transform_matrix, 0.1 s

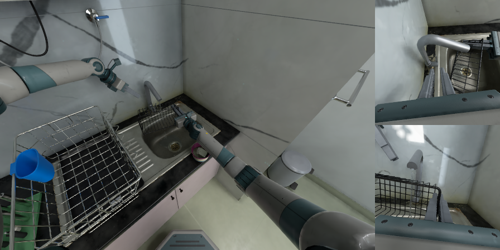R 838 89 972, 84 54 0, 54 -84 0, 5. L 822 303 1075, 43 -38 -82, -67 -75 0, 18. Base. Head 0 46. Camera 138 2 1529, 69 0 -72, 0 -100 0
right matrix: -0.002 0.541 0.841 0.838 0.000 -0.841 0.541 0.089 1.000 0.001 0.002 0.972; gripper: 0.005
left matrix: 0.608 -0.667 0.431 0.822 -0.545 -0.745 -0.384 0.303 0.577 -0.002 -0.817 1.075; gripper: 0.018
base: 0.000 0.000 0.000
head: -0.001 0.801

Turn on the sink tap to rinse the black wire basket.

right matrix: 0.008 0.526 0.851 0.843 -0.008 -0.851 0.526 0.072 1.000 -0.011 -0.002 0.972; gripper: 0.000
left matrix: 0.608 -0.666 0.432 0.822 -0.545 -0.746 -0.384 0.303 0.578 -0.002 -0.816 1.075
head: -0.003 0.801
